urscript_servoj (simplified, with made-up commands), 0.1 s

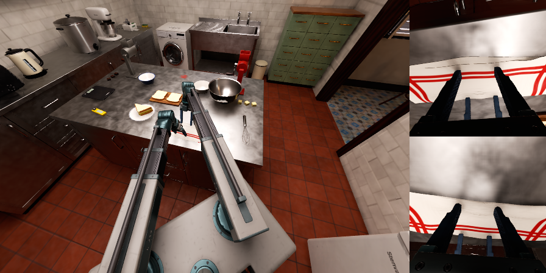R joints 12 144 147 12 -106 -143, 671 -256 19, -23 26 -94, -74 -67 0, 60. L joints -30 84 85 7 -70 -19, 600 -182 21, 24 -27 -93, 74 67 0, 60. Torso joints 654. Camera 28 -38 699, 54 -31 -78, -49 -87 0
right: servoj([0.2148, 0.144, 0.147, 0.2124, -1.8555, -2.4933])
right: rq_move(65)
left: servoj([-0.5301, 0.084, 0.085, 0.1142, -1.2183, -0.3230])
left: rq_move(63)
set_torso([0.654])

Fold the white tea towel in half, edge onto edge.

right: servoj([0.2105, 0.141, 0.144, 0.1966, -1.8338, -2.4933])
left: servoj([-0.5265, 0.083, 0.084, 0.1214, -1.2100, -0.3282])
